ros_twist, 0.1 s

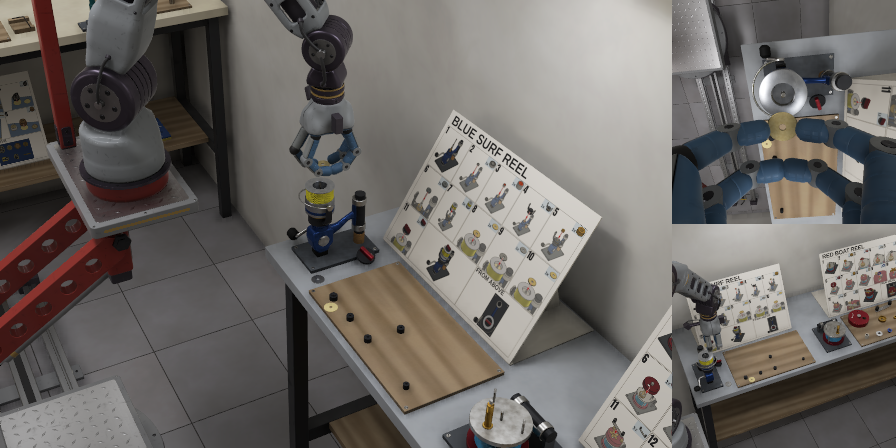R 550 -262 213, 0 0 -100, 100 -7 0, 19, tips 18 -18 131, 18 17 131, -18 5 130, -18 -6 130. Base. Camera -119 -1538 1105, 39 72 -58, 88 -47 1

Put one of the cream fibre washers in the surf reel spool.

twist: {linear: {x: -0.001, y: 0.038, z: -0.107}, angular: {x: -0.02, y: 0.01, z: -0.46}}
gripper: {position: 0.005}
thumb: {thumb_x: 0.000, thumb_y: 0.000, thumb_z: 0.000}
index: {index_x: 0.000, index_y: 0.000, index_z: 0.000}
middle: {middle_x: 0.000, middle_y: 0.000, middle_z: 0.000}
ring: {ring_x: 0.000, ring_y: 0.000, ring_z: 0.000}
cmd_vel: {linear: {x: 0.000, y: 0.000}, angular: {z: 0.00}}
